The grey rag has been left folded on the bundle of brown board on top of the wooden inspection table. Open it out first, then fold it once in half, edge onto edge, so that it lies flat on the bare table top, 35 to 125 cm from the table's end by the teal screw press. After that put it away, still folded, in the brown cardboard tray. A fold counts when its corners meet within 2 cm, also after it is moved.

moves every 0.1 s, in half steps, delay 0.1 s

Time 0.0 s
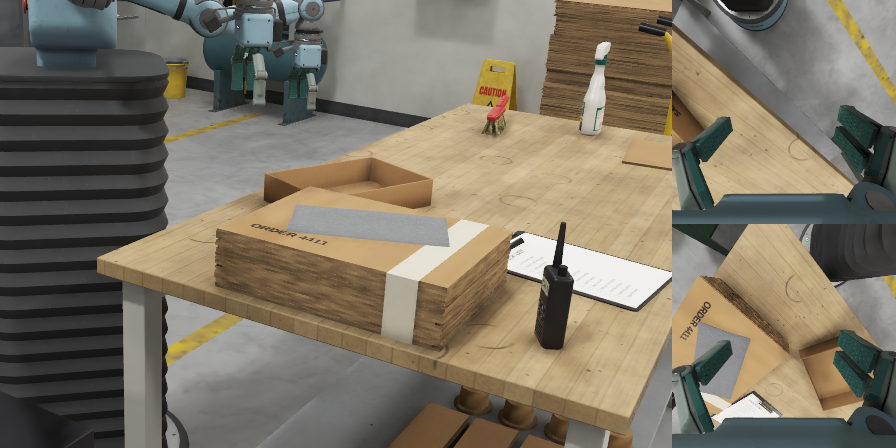C520 R471587640500600500472500596120e432496607 L490620792500600500471500596120e433569775

hold
R500506500 L500506500
R500520500e500518500 L500520500e500518500
R500532500e497536500 L500532500e500538500
R498538501e494542499 L500538500e500546500
R500528500e497530500 L500526500e500532500
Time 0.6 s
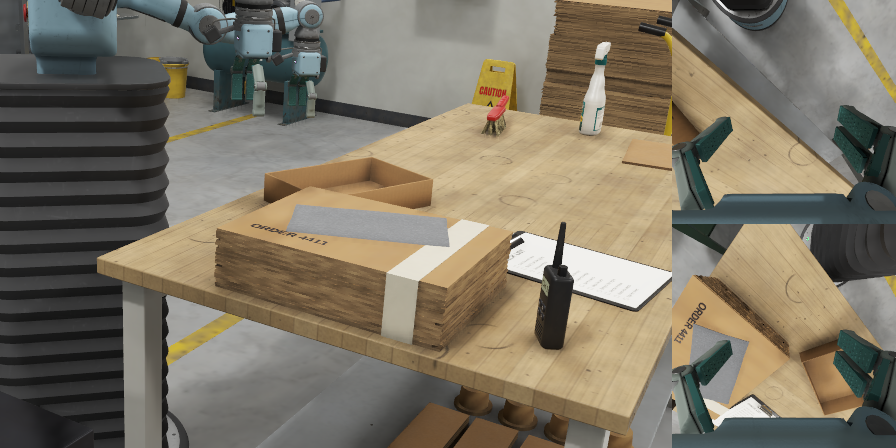C520 R470592640500600500472500596120e433500607 L490625792500600500471500596120e433573775

Re500514500 L500512500e500514500
hold
hold
hold
hold
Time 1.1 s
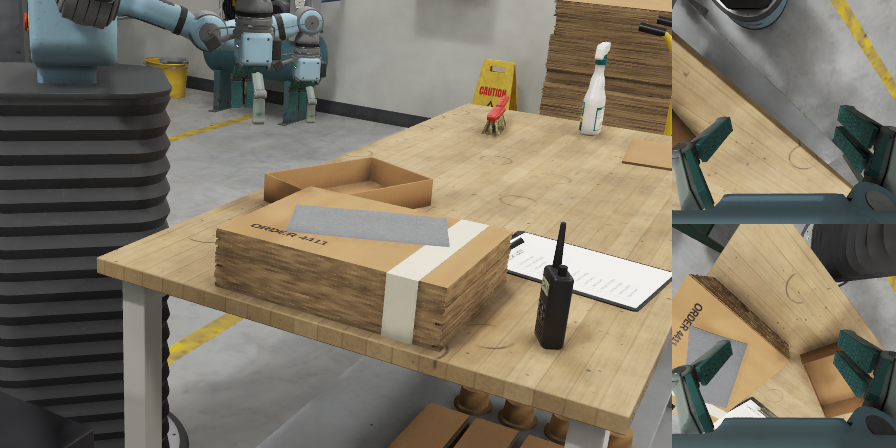C520 R471595640500600500472500596120e432504607 L490627792500600500471500596120e433577775

hold
R506498495500500497500
R523490484498504491500
R546476467499508483500
R566464445497514474500
R581454422494520468500
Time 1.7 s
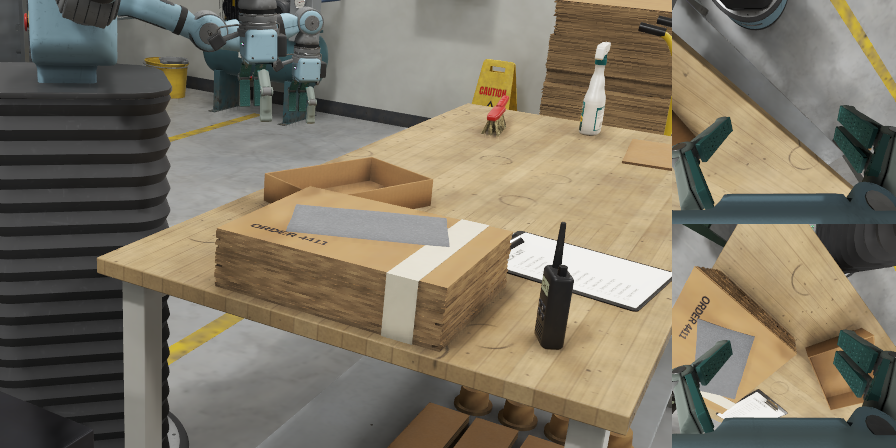C520 R476592637506600499474502597120e430507604 L490628792500600500471500596120e433577775

R592444395494530461500
R592440369493542457500
R581444347493554457500
R564458330495566463500
R542486328500578472500
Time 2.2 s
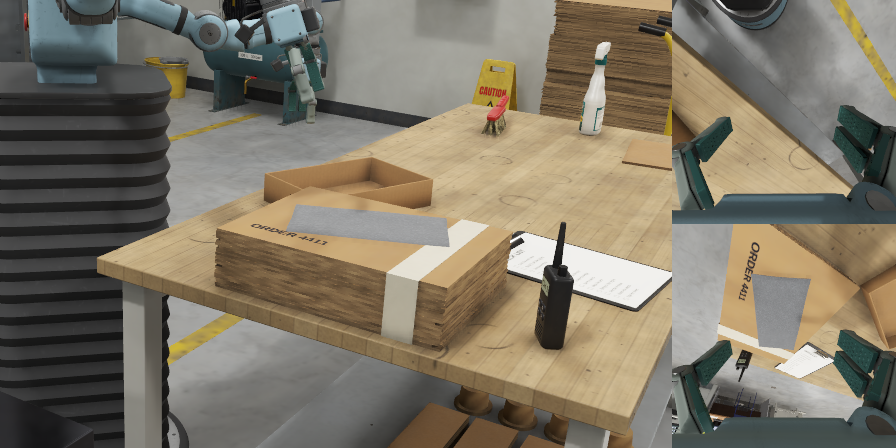C520 R499578607538592490508507599120e422527588 L490628792500600500472500596120e433577775

R517520343504584483500e525626492
R502554371509582495500e548632514
R498582413512570508500
R504596461514548523500
R515594508513516531500
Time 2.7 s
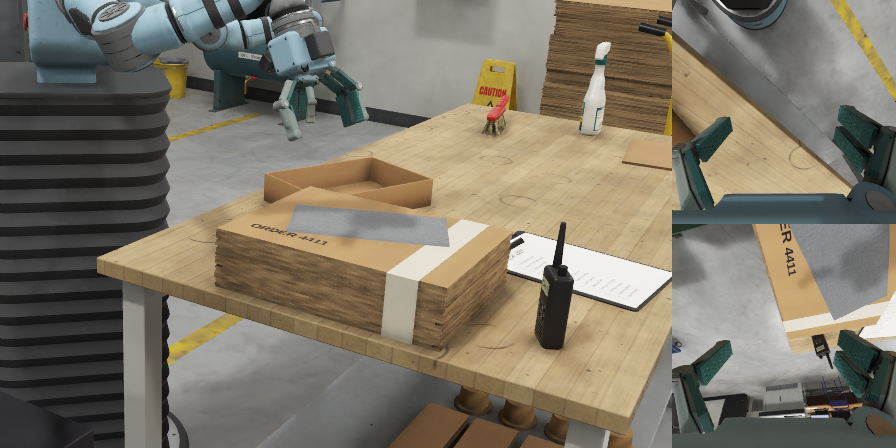C520 R504583571536589474566495575120e431559589 L490627791500600500472500596120e433577775

R527578551511486535500
R533554577508464538500
R533530593507450536500
R529510598507444533500
R522494596507444530500
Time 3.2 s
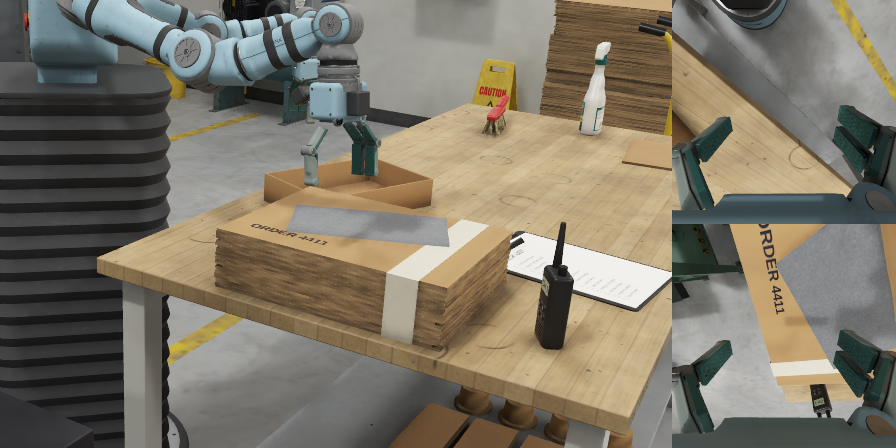C520 R511604582504599487557508581120e456566611 L490628792500600500471500596120e433577775

R516484585506448526500
R509480568504458520500
R505482550503470513500
R503488529501482507500
R499494511
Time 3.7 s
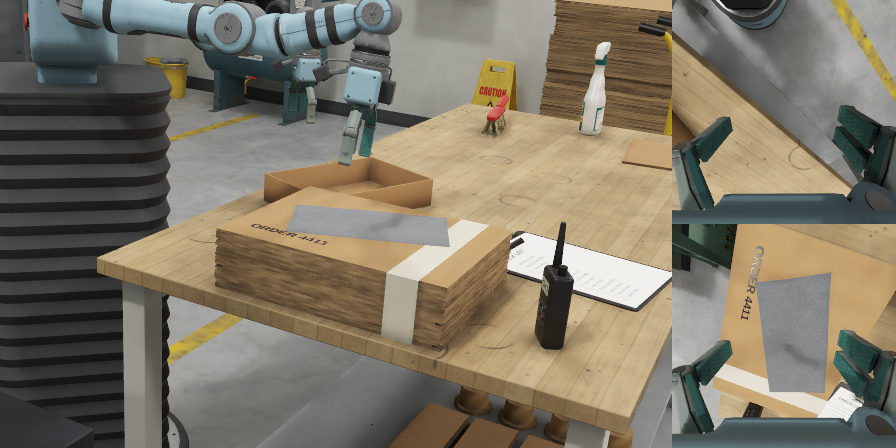C520 R515601602487599490516512598120e466556627 L490628792500600500472500596120e433577775

R498498501
hold
hold
R504514499505498496490
R510532500508498494471
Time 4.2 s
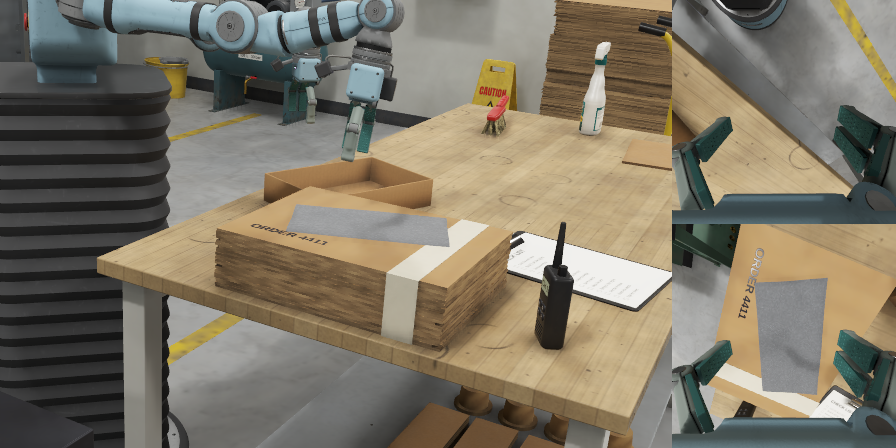C520 R515600604486598489512513598120e467555629 L490628792500600500472500596120e433577775

R516550497509496490500
R519560495511496485471
R517566496511496485500
R513564497508496488500
R509554498505498491500
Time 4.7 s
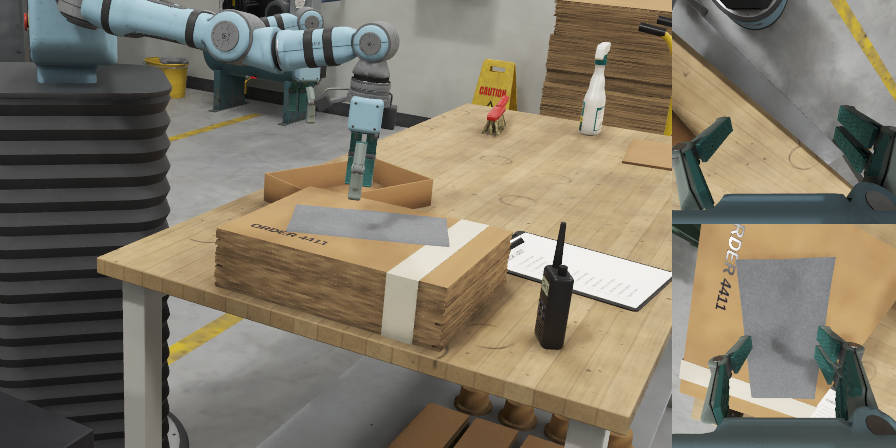C520 R518614603495600498510503600080e465560626 L490628792500600500471500596120e433577775

R504540499502500493500
R503528500
R502518499
R500510500
R500506500
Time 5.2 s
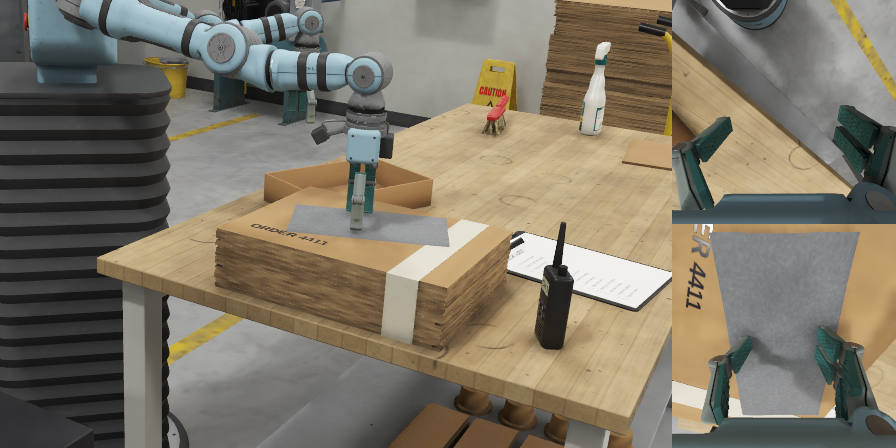C520 R519624603500600500509500600080e464565625 L490628792500600500471500596120e433577775

hold
hold
hold
R501502507500506500500
R496502517500512500500
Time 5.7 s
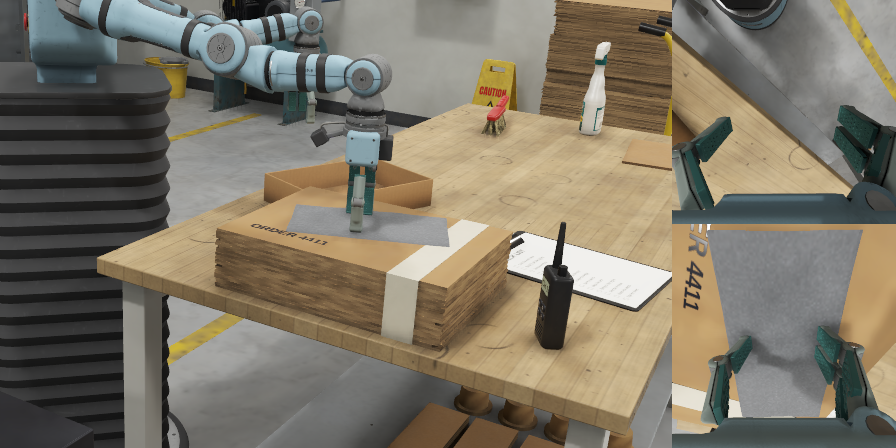C520 R519625603500600500509500600080e464565625 L490628792500600500471500596120e433577775

R490502526500516500500
R488502533500518500500
R488504536501520502500
R488504539501524502500
R487502537501524502500
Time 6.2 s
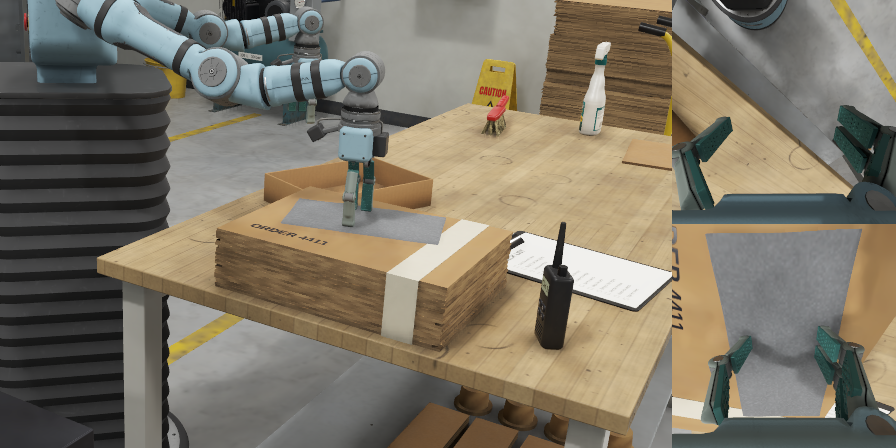C520 R518625610501600500524500597080e460576624 L490628792500600500471500596120e433577775

R487502537501522502500
R488504533501520502500
R490504529501518502500
R492502525501514502500
R494502518500510503500
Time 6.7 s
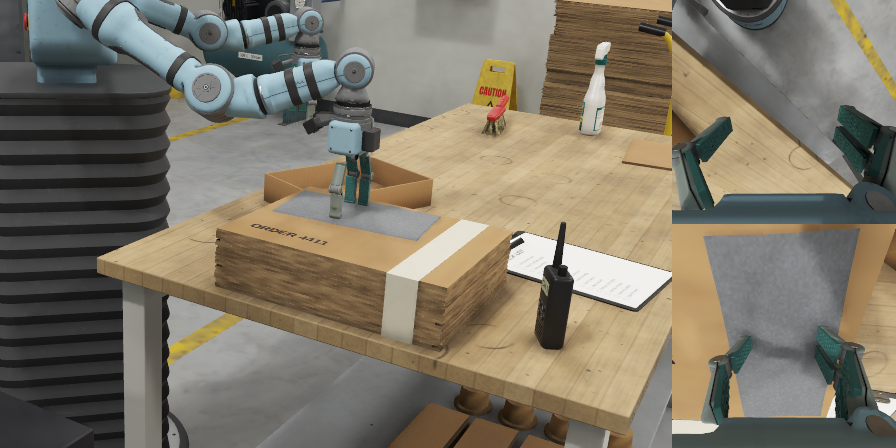C520 R515625618501600500543499590080e457583625 L490628792500600500471500596120e433577775

R498498510
R500494503503502503500
R501484502506502508500
R504472502510504512503
R506464508510504515500
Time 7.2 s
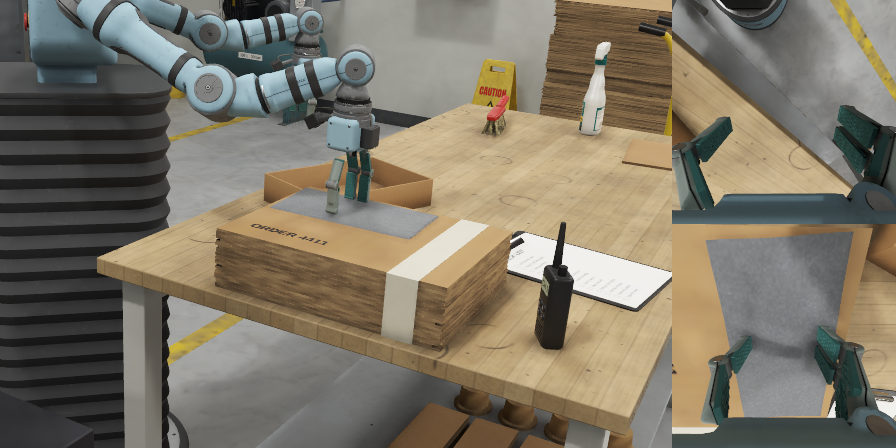C520 R514624621499600501547499588080e458582626 L490628792500600500471500596120e433577775

R508460516509500514505
R513456528505496512500
R517456536501496507500
R515462534498496504503
R512470527498496501500
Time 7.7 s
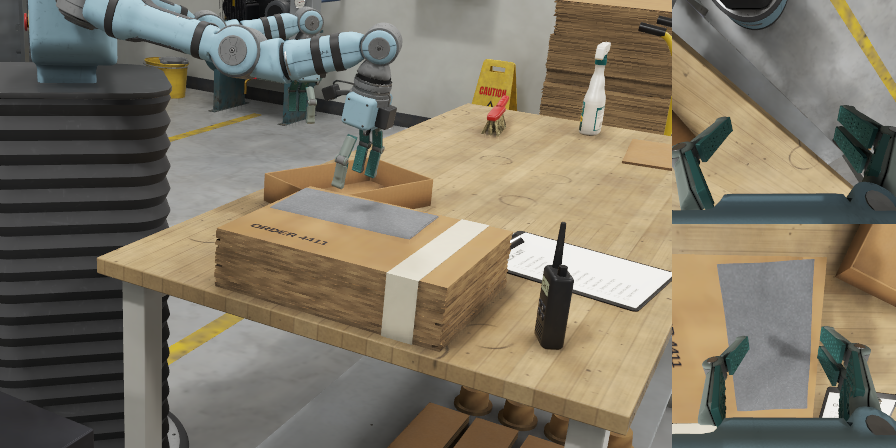C520 R517614625486599509548499588087e467565634 L490628792500600500471500596120e433577775

R506484513498496501500
hold
hold
hold
R510514500496500493482
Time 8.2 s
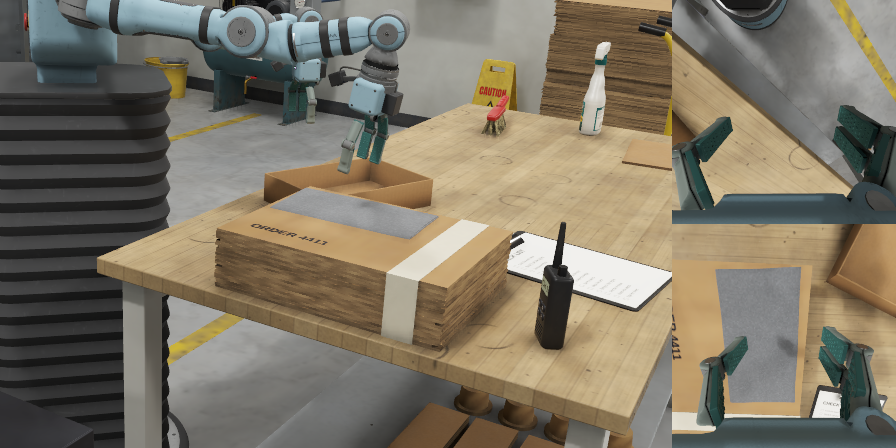C520 R519609630485599507545500589090e469558637 L490628792500600500472500596120e433577775

R518528500494498487469
R520540499492498484500
R517548499492498484500
R510548500494498487500
R503542500497500490500
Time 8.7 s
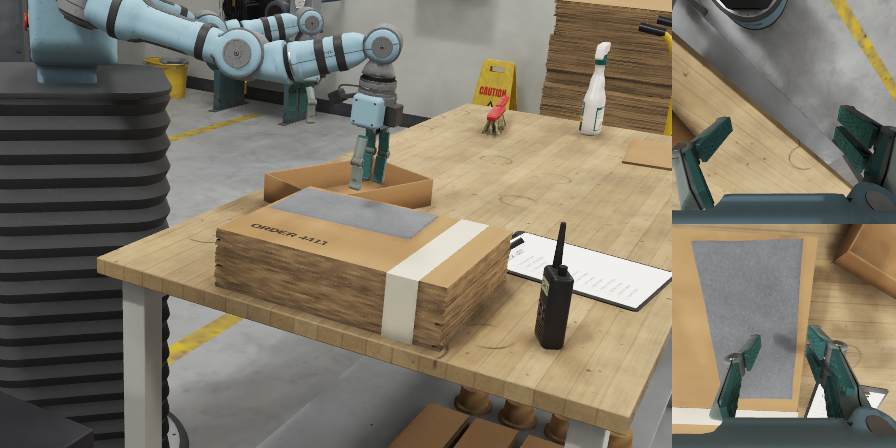C520 R523617629495600502544501590059e467569637 L490628792500600500471500596120e433577775

R500532500
R500520500
R500508500
hold
hold
